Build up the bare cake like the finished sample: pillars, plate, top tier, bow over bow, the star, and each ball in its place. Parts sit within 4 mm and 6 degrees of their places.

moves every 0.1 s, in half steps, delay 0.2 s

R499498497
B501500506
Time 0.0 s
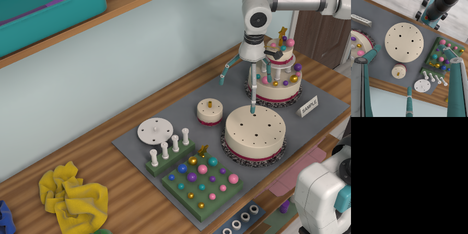C545 R553722492500600500415500447175t500404700i583548700m417548700e641655500

B505500521
B509501538
B511502548
B510502546
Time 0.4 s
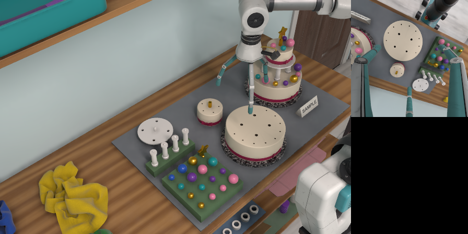C545 R546721491500600500418500443175t500404700i583548700m417548700e633655503

B507501532
B503500514
hold
hold
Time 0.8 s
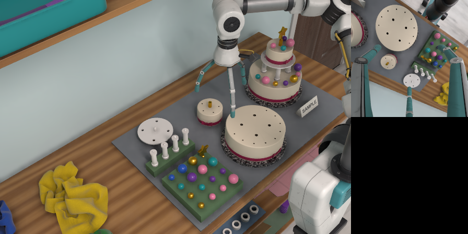C545 R532722487500600500424500435175t500404700i583548700m417548700e619655508

hold
hold
hold
R491506495
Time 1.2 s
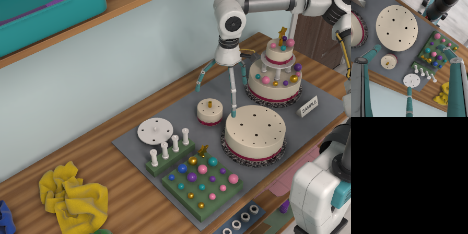C545 R533722488500600500424500435175t500404700i583548700m417548700e620655509

R483516497500498500500t500501500i499500500m501500500
R469530497500492500500t500506502i493496503m507496503
R457540497500484500500t500502500i498499500m502499500
R449546495500472500500t500504499i497498499m503498499
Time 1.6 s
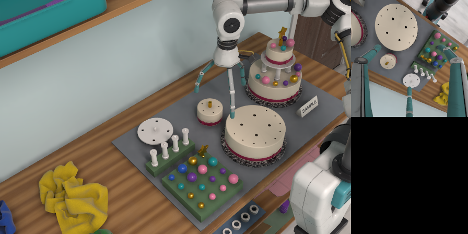C545 R531724488500600500425500434175t500406700i581547700m419547700e617656509

R448548496500462500500t500504499i498498498m502498498
R454542498502456501500t500509499i493496499m507496499
R463536496502454501500t500511502i487492503m513492503
R467530496502456501500t500501500i499500500m501500500
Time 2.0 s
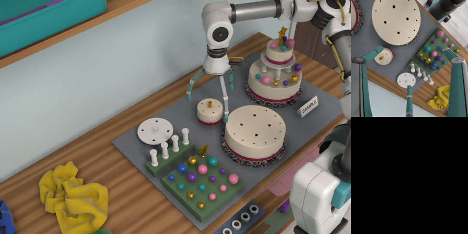C545 R523732488500600499438500422162t500413700i576543699m424543699e609660509

R470528496500456500500t500502500i498499500m502499500
R472526497500458500500t500507499i496498498m504498498
R472524497500458500500t500511499i492495499m508495499
R474524496502458501500t500511500i491495500m509495500
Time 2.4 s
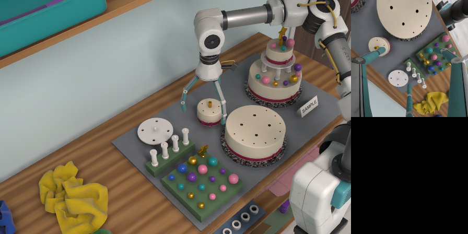C545 R518737488501600500459500409147t500420700i569540700m431540700e604664510

R474524496502458501500t500512500i490494500m510494500
R474524496502458501500t500513500i490494500m510494500
R473524498500458500500t500512500i490494500m510494500
R476522497500458500500t500511500i490494500m510494500
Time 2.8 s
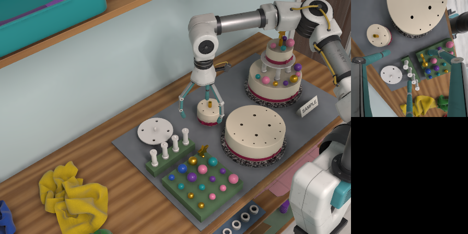C545 R514741488500600500481500402116t500437700i556532700m444532700e600667510

R476522497500458500500t500506500i490494500m510494500
R476522497500458500500t500509500i490494500m510494500
R477520495500456500500t500507500i490495500m510495500
R479520496500456500500t500511500i490495500m510495500e484516500
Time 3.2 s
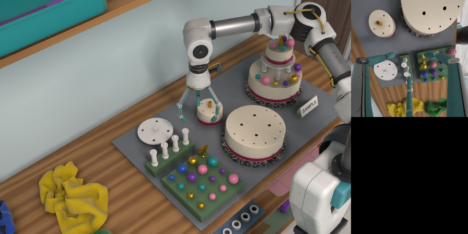C545 R510745488500600500504500400089t500448699i544525700m456525700e596670510

R479520496500458500500t500512500i495497500m505497500e484516500
R479520496502458501500t500512500i493496500m507496500e482516498
R479520496501456503500t500511500i494496500m506496500e482516498
R478520498501454503500t500505500i490494500m510494500e484518500
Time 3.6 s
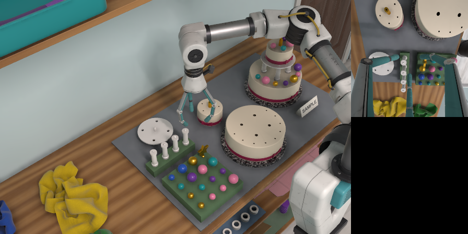C545 R507748488501600500528500404065t500463700i535520700m465520700e593673510

R478520498500452500500t500505500i490494500m510494500e484520500
R476524497500452500500t500505500i495497500m505497500
R473528495500452500500t500505500i495497500m505497500
R473532498500462500500t500503499i496498499m504498499
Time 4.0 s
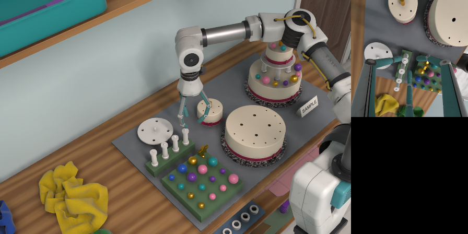C545 R503752488500600500552500414043t500471700i523513700m477514700e589675509

R476532497502474501500t500511497i485491496m515491496
R483522497502486501500t500502500i499500500m501500500
Rt500504500i495497499m505497499
R497504498t500496502i507504502m493504502
